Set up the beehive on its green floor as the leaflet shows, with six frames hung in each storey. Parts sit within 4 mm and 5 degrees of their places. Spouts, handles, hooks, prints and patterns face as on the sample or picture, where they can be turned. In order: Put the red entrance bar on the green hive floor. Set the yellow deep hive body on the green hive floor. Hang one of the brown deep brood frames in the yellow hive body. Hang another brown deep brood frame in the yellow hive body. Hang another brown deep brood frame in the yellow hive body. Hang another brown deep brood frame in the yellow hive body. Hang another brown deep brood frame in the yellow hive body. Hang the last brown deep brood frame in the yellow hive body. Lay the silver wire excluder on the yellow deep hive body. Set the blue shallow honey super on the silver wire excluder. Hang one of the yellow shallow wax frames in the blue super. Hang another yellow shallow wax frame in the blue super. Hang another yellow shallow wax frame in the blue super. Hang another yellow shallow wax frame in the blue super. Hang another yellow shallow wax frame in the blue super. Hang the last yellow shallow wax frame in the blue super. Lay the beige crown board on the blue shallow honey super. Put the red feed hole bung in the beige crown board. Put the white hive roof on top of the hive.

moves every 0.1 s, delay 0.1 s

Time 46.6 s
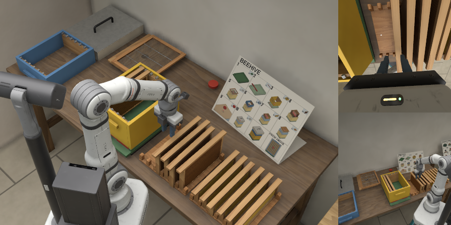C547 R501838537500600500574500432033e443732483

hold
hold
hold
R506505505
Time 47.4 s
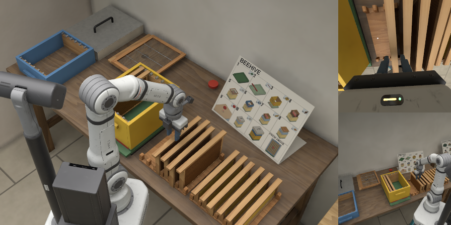C547 R507845541501600500574499433033e453733492

R508516509
R502509503
hold
hold
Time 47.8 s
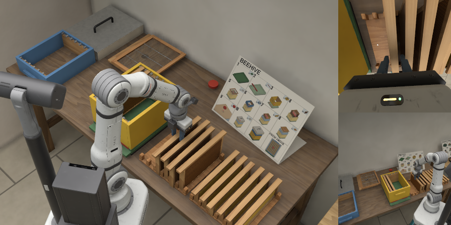C547 R510850545501600500574499433033e457733496

R500500499500500500468
R500500500
hold
hold
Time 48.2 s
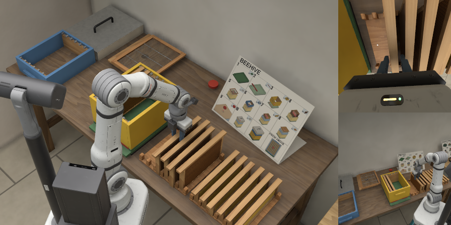C547 R510850545501600500574499433025e457733496

hold
hold
R500498500
R500488500
R500475500
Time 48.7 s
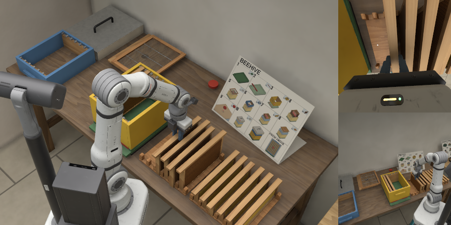C547 R510850545501600500574499433022e456733495

R500459500
R498448502
R494442507
R488443514
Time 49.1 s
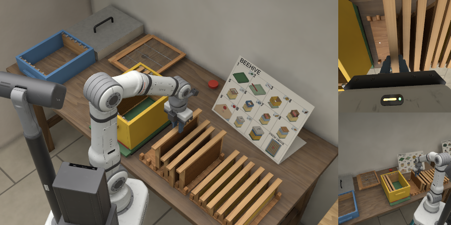C547 R509832545501600500574499433022e448732487

R481449522
R475455529
R471459533
R470462536
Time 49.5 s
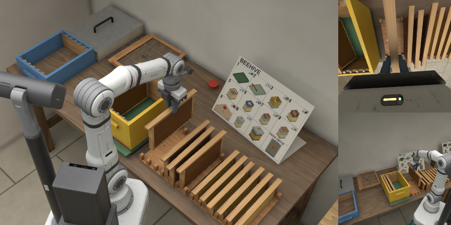C547 R501812555501600499574499433022e445732484

R467467538
R465472541
R463479543
R462485544
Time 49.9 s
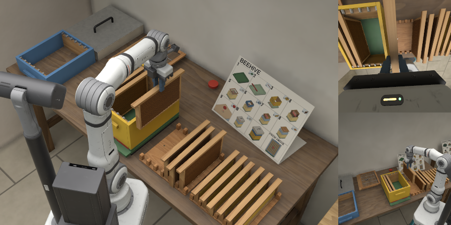C547 R487798570501600500574499433022e447732488

R461492546
R461497546
R462501545
R464503542
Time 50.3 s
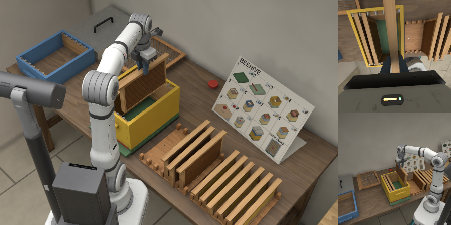C547 R471795588501600500574499433022e449733500

R471504534
R480505524
R490503512
hold
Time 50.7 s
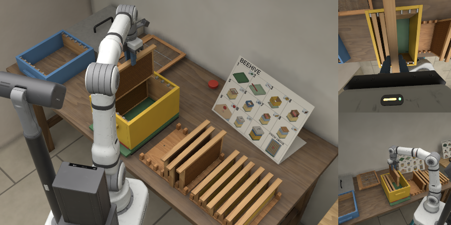C547 R460796600501600500574499433022e448735509

R500500501
hold
R501500500500501500500
hold
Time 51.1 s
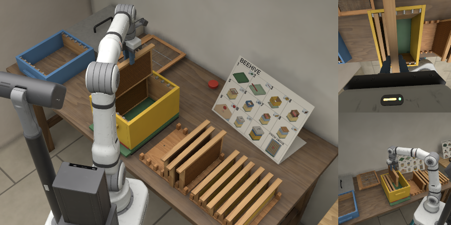C547 R460797601501600500574499433022e448735509

R500505500
R500516500
R500531500
R500544500
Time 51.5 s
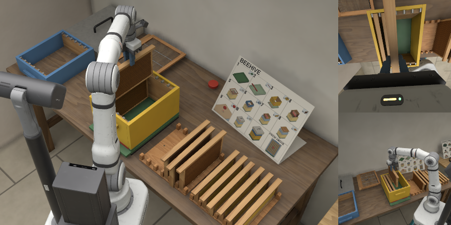C547 R460801601501600500574499432022e448735509

R500553500
R500557500
R500555499
R500551499
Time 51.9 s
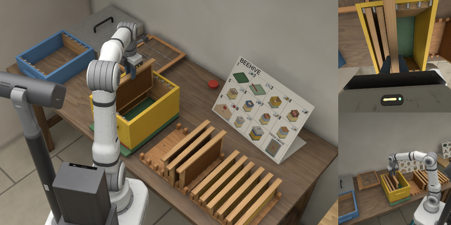C547 R460823601501600500574499432022e449737514

R500541499
R500529500
R500517500
R500508500
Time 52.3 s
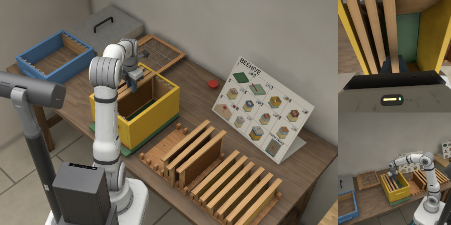C547 R460839601501600500574500433022e450738519

R500502500500500500510
R500500500500500500504
hold
hold
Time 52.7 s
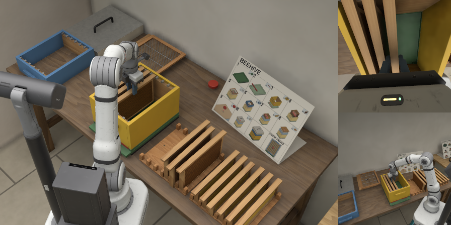C547 R460840601501600500574500432026e450738520

hold
hold
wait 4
R501488499
R503478495500500500507
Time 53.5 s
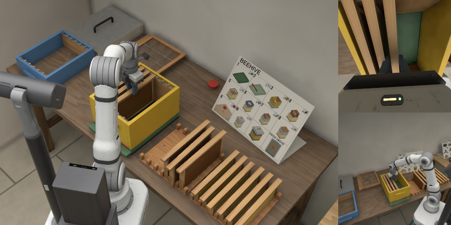C547 R460840601501600500574499433026e450738519

R513476481
R525483466
R533490455
R534496452
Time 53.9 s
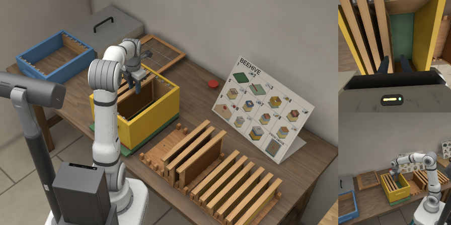C547 R467832592501600500574500433033e450735507

R534499451500500500500
R535500451
R536501450
R536503451
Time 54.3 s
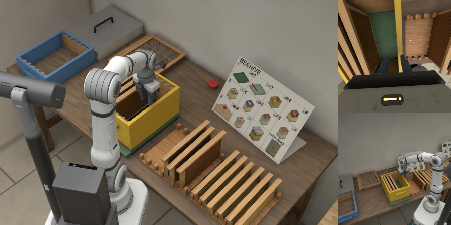C547 R481831572500600501574501432033e449733493

R536505451
R535506451
R535508451
R535509452
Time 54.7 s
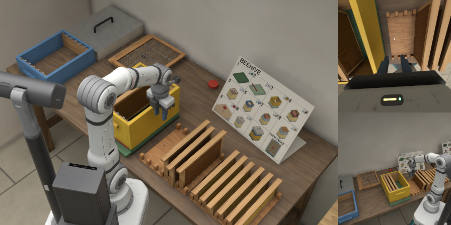C547 R496833552500600501574501432033e446732485

R535510453
R532510457
R523512469
R513514482
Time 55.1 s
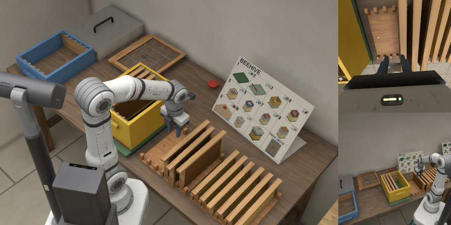C547 R509837534500600501574501432033e446732485

R506510492
hold
hold
hold
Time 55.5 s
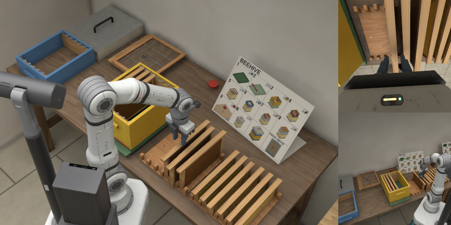C547 R511840531500600500574500433033e447732486

R505505506
R510510512
R516515518
R518518520
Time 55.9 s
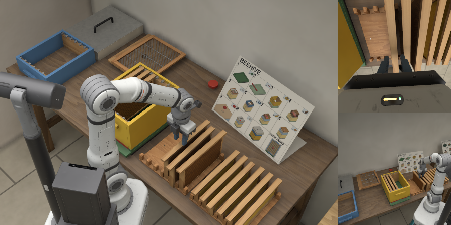C547 R514843534500600500574500433033e453733490

R514518515500501500500
R507516508
R502509503
hold
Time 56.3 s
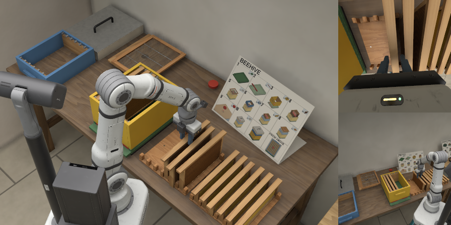C547 R518850539500600500573500432033e460734496

hold
R500499500500500500468
hold
hold
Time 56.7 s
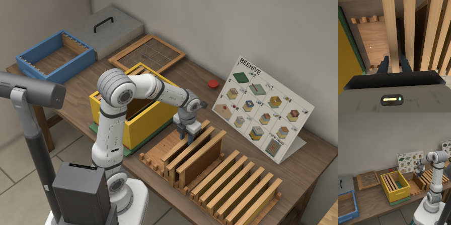C547 R519850540500600500573500432027e461734496

hold
R500498499
R500488499
R500475500
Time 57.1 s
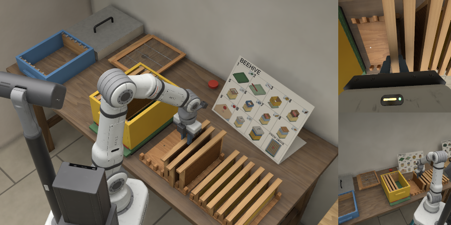C547 R519850540500600500573500432022e460734496

R499459501
R498449502
R493444508
R486446515
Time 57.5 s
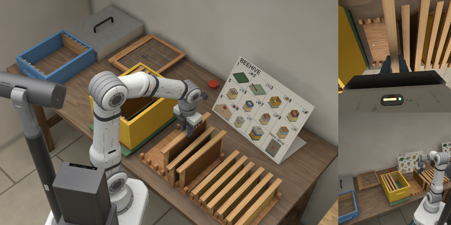C547 R518832540500600500573500432022e451732489

R478452524
R472459530
R468464535
R466468537
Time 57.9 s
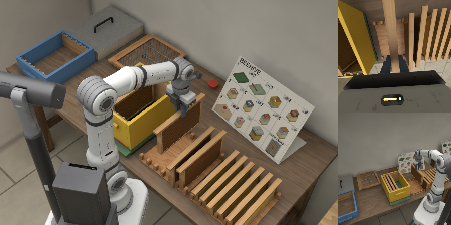C547 R508814550501600499573499432022e446732485

R465470539
R464471539
R463474541
R462479542
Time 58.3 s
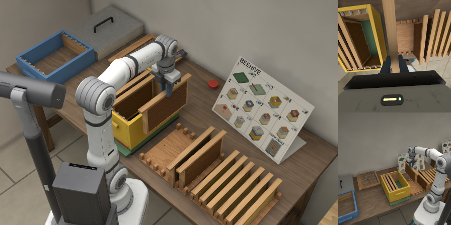C547 R494801565501600499573499432022e447732487

R461486543
R460492544
R461498543
R463502541
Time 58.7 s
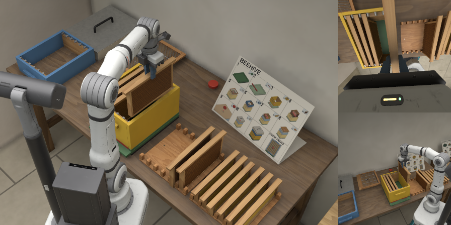C547 R478795582501600499573499432022e449733496

R471504533
R480504523
R490503512
hold
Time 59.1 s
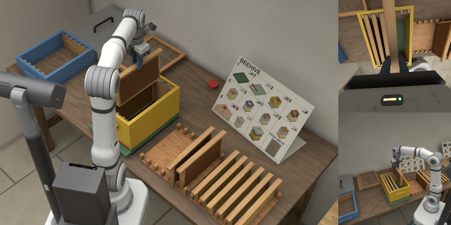C547 R467796594500600500573499432022e449734504

hold
hold
R500511500
R500524500
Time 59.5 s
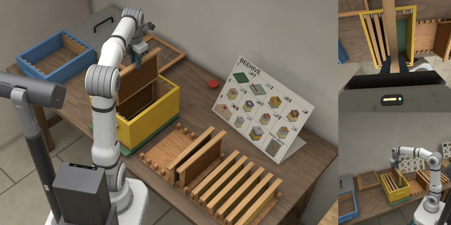C547 R467797595500600500573500432022e449734504

R500539500500499500500
R501548500
R500555500
R500557500
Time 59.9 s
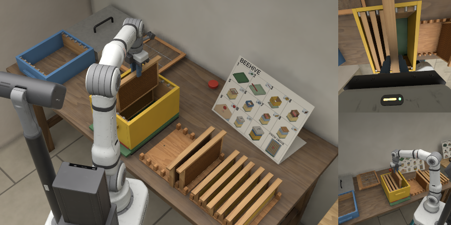C547 R467814595500600500574500432022e450735507

R500553500
R500547499
R500535499
R500524500
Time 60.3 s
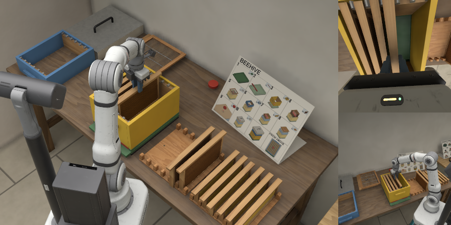C547 R467835595500600500574500433022e451736514

R500511500
R500505500500500500510
R500500499500500500504
hold
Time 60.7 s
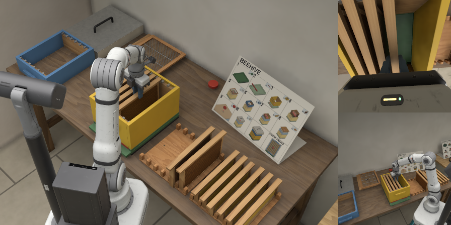C547 R467840595500600500574500433022e451737515

hold
R500500500
hold
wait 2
R500489500
